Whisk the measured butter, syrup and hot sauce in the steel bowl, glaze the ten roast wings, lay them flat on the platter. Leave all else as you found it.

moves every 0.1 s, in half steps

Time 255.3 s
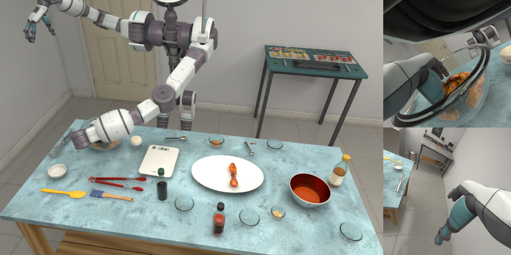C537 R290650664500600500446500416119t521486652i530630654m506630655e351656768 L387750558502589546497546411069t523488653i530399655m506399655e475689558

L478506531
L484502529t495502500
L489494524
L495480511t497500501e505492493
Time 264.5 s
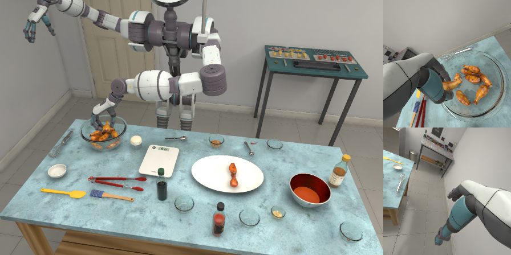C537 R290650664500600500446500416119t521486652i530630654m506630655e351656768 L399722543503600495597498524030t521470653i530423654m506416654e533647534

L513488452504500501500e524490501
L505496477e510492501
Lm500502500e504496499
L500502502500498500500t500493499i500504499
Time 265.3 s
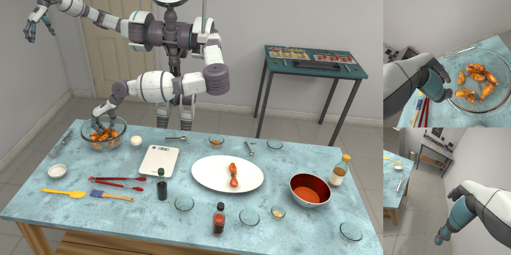C537 R290650664500600500446500416119t521486652i530630654m506630655e351656768 L400721538503600496597498525021t521464652i530427653m506418654e537646534

L498502500t501496500m500502500
Lt500501501i500499501m500502501
L500502500t500500501i500500501m500503501
Lt500498501i500501501m500504500
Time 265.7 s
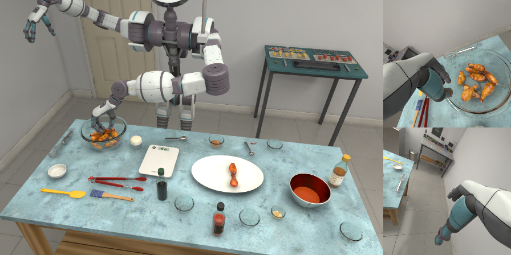C537 R289650664500600500446500416119t521486652i530630654m506630655e351656768 L400721538503600496597498525018t521462653i530428654m506421655e536646534

Li500503501m500505500
Lt500496500i500504500m500505500
Lt500495500i500505500m500505500
Li500506500m500505500
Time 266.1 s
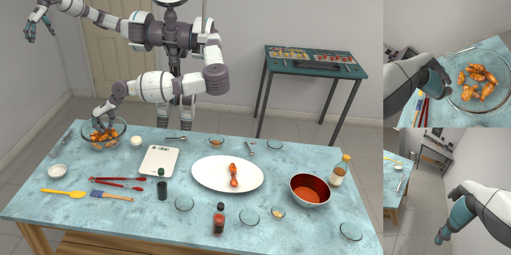C537 R290650664500600500446500416119t521486652i530630654m506630655e351656768 L400721538503600496597498525007t522457653i530432655m506427654e537646534

Lt500496500m500505500
Lt500496500m500505500
L496500501500498500500t500501500i500493500m500498500
L480502499502490502500t499506500i500486501m500493500
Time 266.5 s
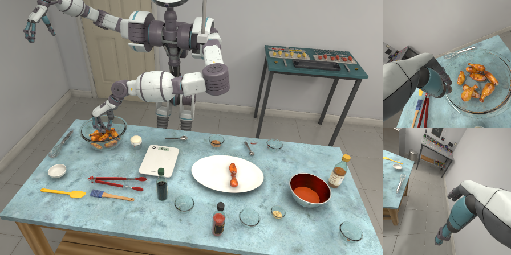C537 R290650664500600500446500416119t521486652i530630654m506630655e351656768 L400721539503600496597498526003t522455653i530432655m506430654e536646534

L459504498502482502500t499509500i500484501m500490500
L443508496505474503500t500511500i500488500m500489500
L439506498503472504500t500511500i500490499m500489500
L447506497503474504500t500512500i500490499m500489500e448514503
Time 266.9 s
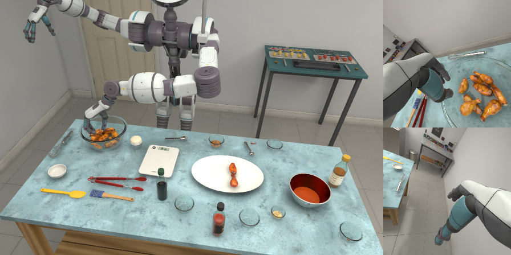C537 R289651664500600500446500416119t521486652i530630654m506630655e351656768 L389723538501600500591499542031t521468653i530416655m506416654e527650534

L462502499500482502500t500511500i500489500m500489500e460506504
L480502499500490502500t500508500e478502501
Li500496500
hold
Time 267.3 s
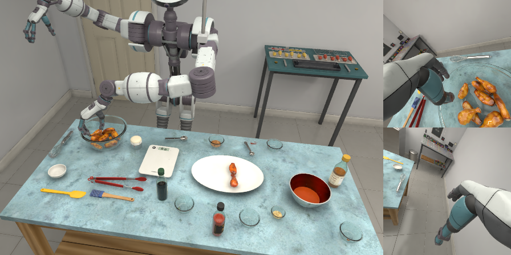C537 R289650664500600500446500416119t521486652i530630654m506630655e351656768 L385723538500600500588500548050t521477653i530407655m506407654e521651534

hold
hold
hold
L522512511500498500500t500498500i500503500m500502500
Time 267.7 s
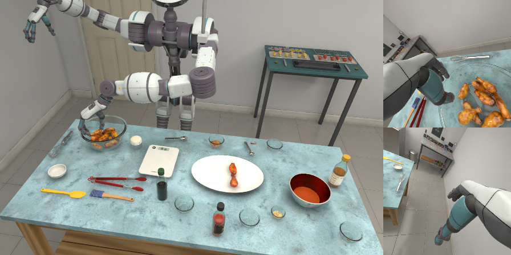C537 R289650664500600500446500416119t521486652i530630654m506630655e351656768 L385723538500600500588500548050t521477653i530407655m506407654e522651534

L547526522498494500500t501496500i500502500m500501500
L569538529496492501500t501492499i500504499m500502499
L573540530496492503500t500499500i500501500m500501500
L567544529498492502500m500501500e555530504
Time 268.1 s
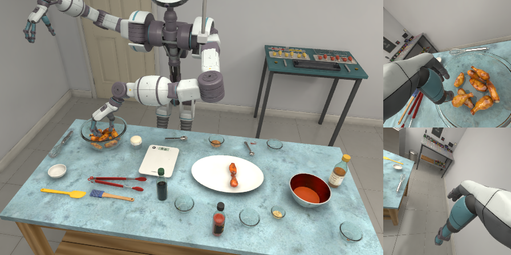C537 R290650664500600500446500416119t521486652i530630654m506630655e351656768 L398730543498600498585503553043t522472653i530410654m506409654e532656534

L554554525498494500500e541532506
L530560514t500502500e521534505
L513564506500498498500e507540505
L502558500e497536505
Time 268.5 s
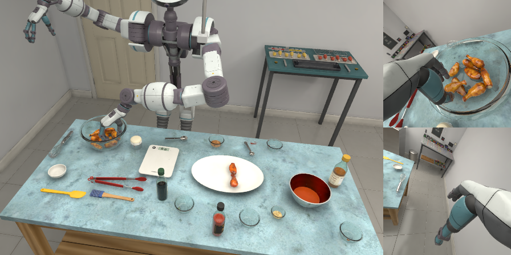C537 R289650664500600500446500416119t521486652i530630654m506630655e351656768 L404742546499600497584503555045t521475653i530410655m506409654e537663535

L500544498e497528505
L500532498e499520504
L500522500e498514502
hold
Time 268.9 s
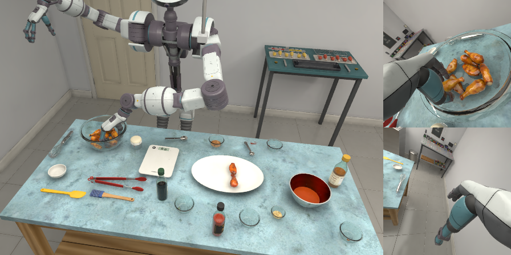C537 R290650664500600500446500416119t521486652i530630654m506630655e351656768 L404748545499600497584503555045t521475653i530410655m506409654e537668536

hold
L500500500
hold
hold
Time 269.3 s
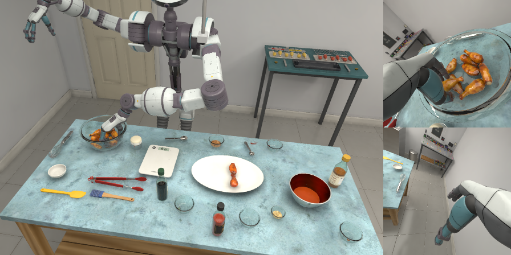C537 R289650664500600500446500416119t521486652i530630654m506630655e351656768 L404749546499600497584503555045t521475653i530410655m506409654e537668536

hold
hold
L502498498
hold
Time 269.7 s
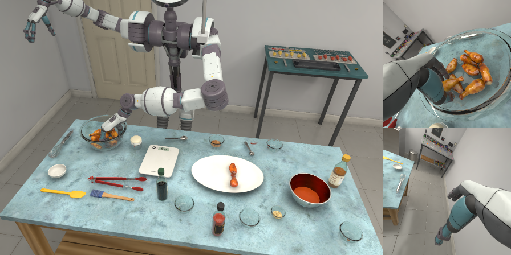C537 R289650664500600500446500416119t521486652i530630654m506630655e351656768 L404748545499600497584503555045t522475653i530410655m506409654e537668536

hold
hold
L500504500
L500508500
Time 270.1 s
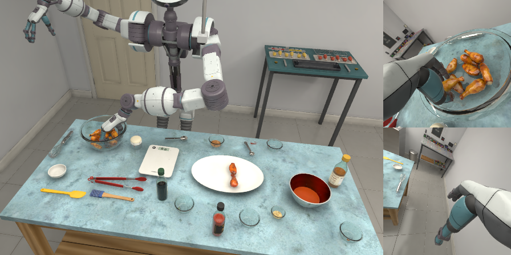C537 R289650664500600500446500416119t521486652i530630654m506630655e351656768 L404749545499600497584503555045t522474653i530410655m506409654e537668536

Lt499500500
hold
hold
L500504500t499502501
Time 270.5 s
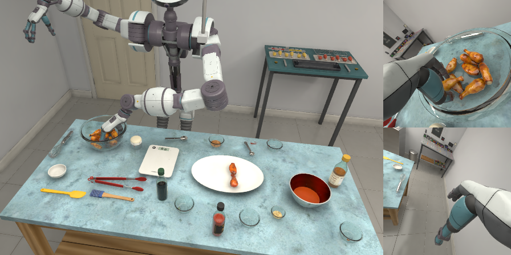C537 R289650664500600500446500416119t521486652i530630654m506630655e351656768 L404749545499600497584502555044t522473653i530410655m506409654e537668536

L500508500t498502501
hold
Lt498503500
hold
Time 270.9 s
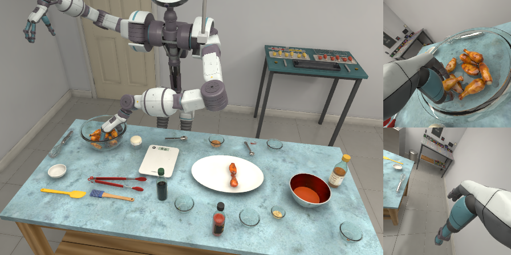C537 R289650664500600500446500416119t521486652i530630654m506630655e351656768 L404750545499600497584503555043t522473653i530410655m506409654e536669536

Lt498504500
hold
Lt499497500i500504500m500503500
Lt499496500i500505500m500504500
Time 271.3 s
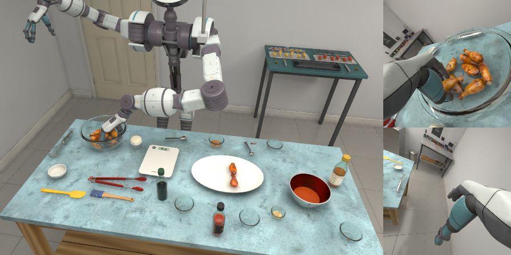C537 R289650664500600500446500416119t521486652i530630654m506630655e351656768 L404750545499600497584503555042t521472653i530411655m506410654e537669536

Lt499495500i500506500m500504500
Lt500495500i500506500m500504500
Lt500499500i500503500m500504500
Lt500501500i500501500m500504501
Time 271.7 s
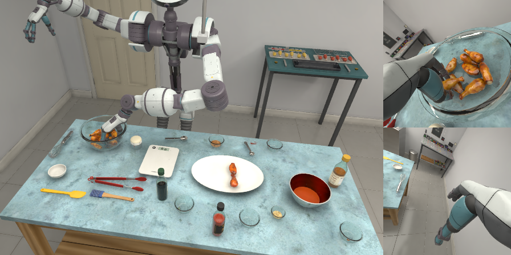C537 R290650664500600500446500416119t521486652i530630654m506630655e351656768 L404750545499600496584503555035t521470654i530414655m506415654e537669536

L502506500m500505500
Lt500496499i500504499m500499500
Lt500492499i500506499m500499499
Lt500489498i500508498m500500499
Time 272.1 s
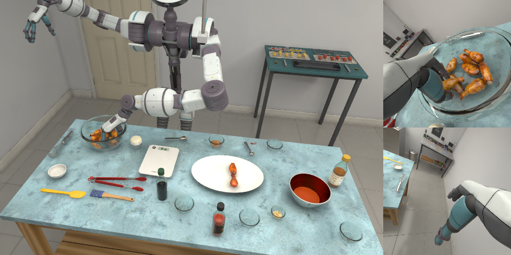C537 R290650664500600500446500416119t521486652i530630654m506630655e351656768 L404750545498600496584503555033t521469653i530414655m506415654e537669536

L500504500m500502499
L500502500t501491498i500508498m500503499
L500496500
L500490502
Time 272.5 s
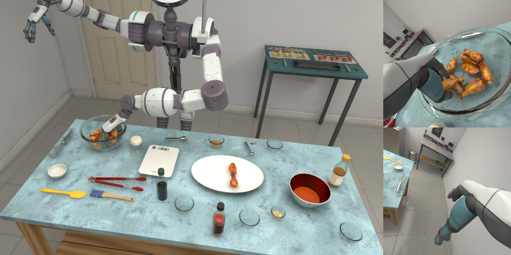C537 R289650664500600500446500416119t521486652i530630654m506630655e351656768 L404750545499600497584503555031t521468653i530416654m506417654e537669536

L500476502
L500458500e501470496
L500440500e503456494
L500424500502500500500e503446492
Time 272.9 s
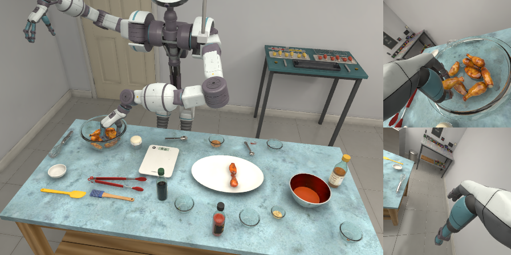C537 R290650664500600500446500416119t521486652i530630654m506630655e351656768 L404740545499600496584503555031t521468653i530416654m506417654e537664536

L495414495e503442492
L489410481504500499500e497438492
L484422470
L481446462504500497500
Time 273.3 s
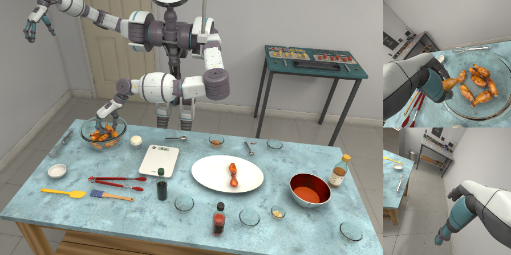C537 R290650664500600500446500416119t521486652i530630654m506630655e351656768 L402724542499600498584502555031t521468653i530416654m506417654e537652534

L482470470
L490486483
hold
hold
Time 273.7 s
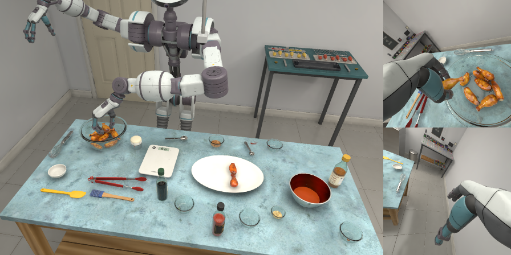C537 R289650664500600500446500416119t521486652i530630654m506630655e351656768 L400721539500600499584500555031t521468653i530416654m506417654e536650534

L502500500
hold
hold
L500502498
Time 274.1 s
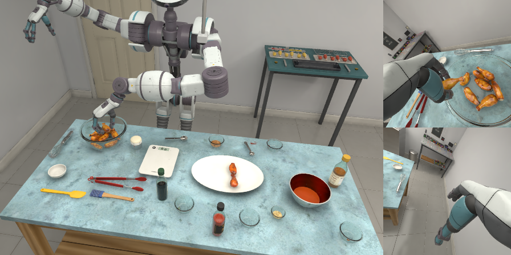C537 R289650664500600500446500416119t521486652i530630654m506630655e351656768 L400721539500600499584501555031t521468653i530416654m506417654e536650534

L500502498
L500502500
hold
hold
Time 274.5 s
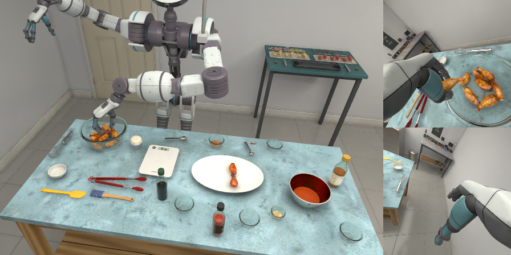C537 R290650664500600500446500416119t521486652i530630654m506630655e351656768 L400721539500600499584501555031t521468653i530416654m506417654e536650534

hold
L529500490500496500500
L564500481500494500500e561494506
L601502470500490500500e594492509
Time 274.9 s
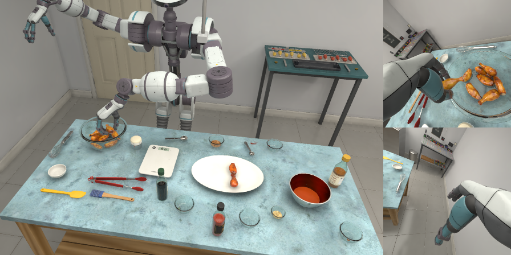C537 R289651664500600500446500416119t521486652i530630654m506630655e351656768 L408722536500600499582501557031t521468653i530416654m506417654e541650534

L618500465500488498500t502491498e609490515
L626502464500486498500e618496522
L626498462500486498500e619492530
L626502464500484498500e618492536
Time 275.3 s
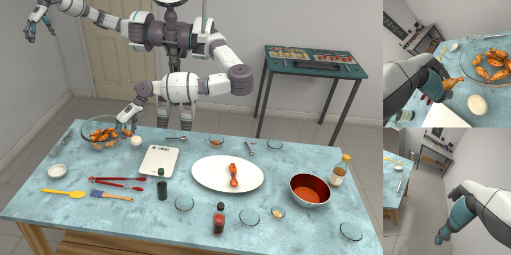C537 R290650664500600500446500416119t521486652i530630654m506630655e351656768 L434722529500600498576501565031t521467653i530416654m506417654e565648538

L626504462500484498500e615492540
L626502462500486498500e611492545
L628500462499486496500e608492551
L626500462499486496500e605492558
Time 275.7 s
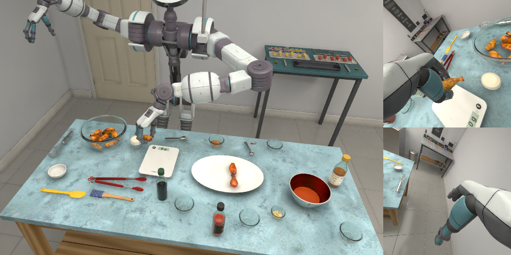C537 R290650664500600500446500416119t521486652i530630654m506630655e351656768 L459722521502600498569500572031t521467653i530416654m506417654e588647548

L626500462500486498500e602492563
L626504464502486498500e596494565
L626504462500486498500e592496568
L626496460500484498500e585492573
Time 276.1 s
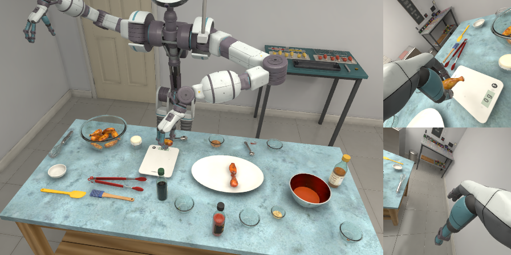C537 R289650664500600500446500416119t521486652i530630654m506630655e351656768 L485722513502600498562500579031t521467653i530416654m506417654e608646561

L628502462500484498500e579494574
L628500462500486498500e571496575
L626504462499486496500e567500573
L626500460499486496500e561498572
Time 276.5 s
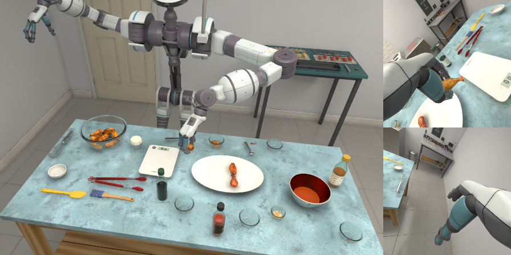C537 R290650664500600500446500416119t521486652i530630654m506630655e351656768 L511722506504600498553500585031t521467653i530416654m506417654e623645577

L626502462500486498500e554498571
L626502462500486498500e550500570
L626500460498484498500e544500567
L626502460498484498500e537500561
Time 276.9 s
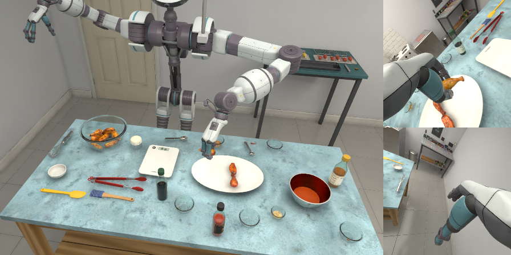C537 R290650664500600500446500416119t521486652i530630654m506630655e351656768 L537723498505600498544500590031t521467653i530416654m506417654e634645591

L628502462499486496500
L628500462499486496500
L626502462500486498500
L626502462498484498500
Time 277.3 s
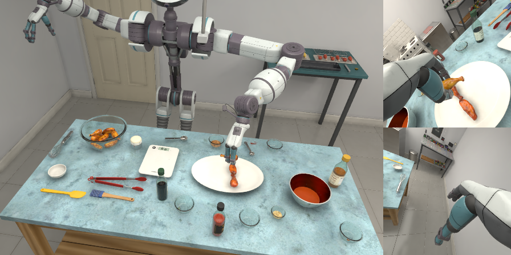C537 R289650664500600500446500416119t521486652i530630654m506630655e351656768 L562723491506600499535499594031t521467653i530416654m506417654e640646602

L626502460498484498500
L628504460498486498500
L628506462500486498500
L628506462499486496500
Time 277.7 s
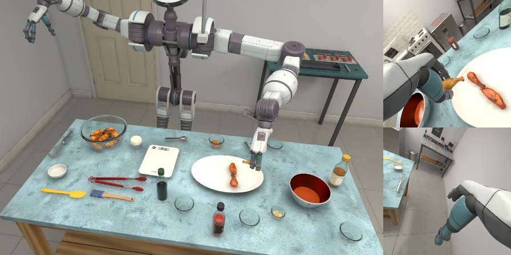C537 R290650664500600500446500416119t521486652i530630654m506630655e351656768 L588724483507600499525499597031t521467653i530416654m506417654e642646608

L626508460499486496500
L626512460499484496500
L626512462498484498500e500496498
L626514462498486498500
